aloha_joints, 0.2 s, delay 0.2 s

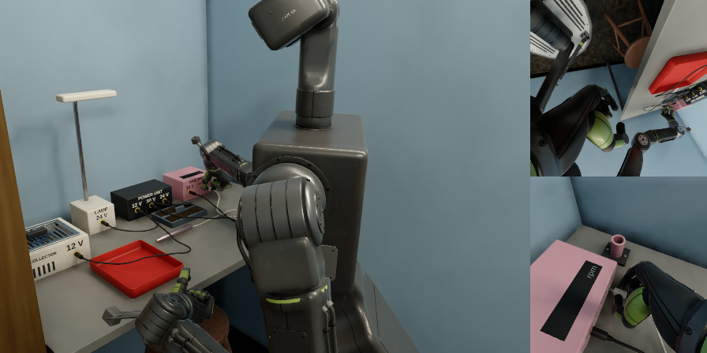R joints 31 41 23 52 -4 -74 92, 443 -729 22, 45 -3 -89, -48 -85 -21, 1, tips 17 36 106, 18 58 108, 6 46 62, -10 43 56, -22 42 51. L joints -16 13 -17 130 65 -79 128, 259 -31 99, 11 -97 19, 12 21 97, 14, tips 17 -27 106, 17 -67 107, 7 -44 74, -10 -41 66, -22 -39 59. Torso joints 426. Base. Camera -28 733 624, 16 -93 -33, -98 -18 2
[-0.272, 0.224, -0.291, 2.263, 1.138, -1.384, 2.236, 0.15, 0.017, -0.027, 0.106, 0.017, -0.067, 0.107, 0.007, -0.044, 0.074, -0.010, -0.041, 0.066, -0.022, -0.039, 0.059, 0.538, 0.712, 0.402, 0.899, -0.068, -1.289, 1.600, 0.01, 0.017, 0.036, 0.106, 0.018, 0.058, 0.108, 0.006, 0.046, 0.062, -0.010, 0.043, 0.056, -0.022, 0.042, 0.051, 0.426, 0.000, 0.000, 0.000]

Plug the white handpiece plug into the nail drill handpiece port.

[-0.268, 0.222, -0.293, 2.260, 1.136, -1.385, 2.238, 0.15, 0.017, -0.026, 0.106, 0.017, -0.068, 0.107, 0.007, -0.044, 0.073, -0.010, -0.041, 0.065, -0.021, -0.039, 0.059, 0.617, 0.721, 0.365, 0.802, -0.088, -1.241, 1.601, 0.00, 0.022, 0.064, 0.083, 0.025, 0.029, 0.084, 0.006, 0.046, 0.062, -0.010, 0.043, 0.056, -0.021, 0.041, 0.051, 0.426, 0.000, 0.000, 0.000]
